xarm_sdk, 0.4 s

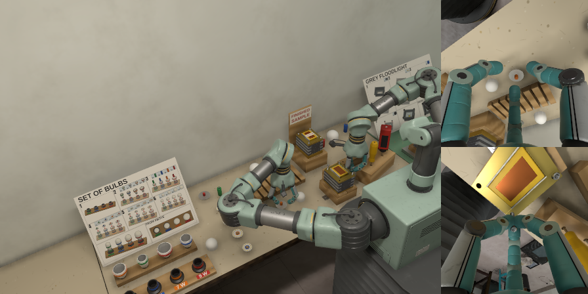R 412 -123 153, 0 0 -100, 25 -97 0, 0, tips 0 -8 145, 5 3 146, -7 4 146. L 429 201 148, 0 0 -100, 0 100 0, 38, tips 0 27 147, 23 -14 147, -24 -13 147. Base. Camera -520 794 1344, 72 -28 -63, -44 -89 -12
right.set_servo_cartesian([412.0, -123.5, 152.5, -179.9, -0.1, 14.8])
right.set_gripper_position(0)
right.move_thumb(0.0, -7.7, 145.3)
right.move_index(5.1, 2.9, 145.5)
right.move_middle(-6.9, 3.7, 145.7)
left.set_servo_cartesian([429.5, 201.3, 148.5, -179.9, -0.2, 179.8])
left.set_gripper_position(228)
left.move_thumb(0.0, 27.2, 146.5)
left.move_index(23.2, -13.5, 146.7)
left.move_middle(-23.5, -13.3, 146.9)
base.move(0.0, 0.0, 0.0)

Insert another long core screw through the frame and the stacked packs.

right.set_servo_cartesian([410.5, -120.1, 151.7, -179.9, -0.1, 14.8])
right.move_thumb(-1.0, 3.9, 138.7)
right.move_index(-6.1, -3.3, 138.8)
right.move_middle(7.7, -6.8, 135.2)
left.set_servo_cartesian([429.3, 201.3, 148.6, -179.9, -0.2, 179.8])
left.move_thumb(0.0, 26.9, 146.4)
left.move_index(23.1, -13.5, 146.8)
left.move_middle(-23.4, -13.3, 146.9)
base.move(0.1, 0.1, 0.0)
